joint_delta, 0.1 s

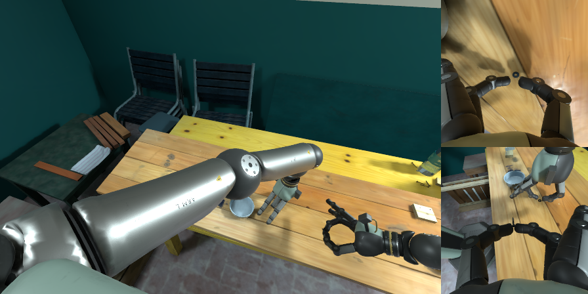R joints 42 69 -72 101 -32 28 128, 475 -196 111, 15 84 -52, 99 -17 0, 1, tips 0 -11 129, 23 99 133, 0 7 130, -23 95 135. L joints 75 -23 -128 22 -64 23 -65, 593 -69 10, -2 0 -100, 86 -51 -2, 12, tips 0 15 129, 23 -101 131, 0 -14 131, -23 -103 129. Torso joints 787. Camera 132 24 736, 67 23 -71, 32 -95 0

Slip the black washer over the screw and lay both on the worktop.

R499498499498501500499499t500500499i500500500m500499499r500500500 L509500410534569561578500t500500499i500499499m500500500r500501501 T502
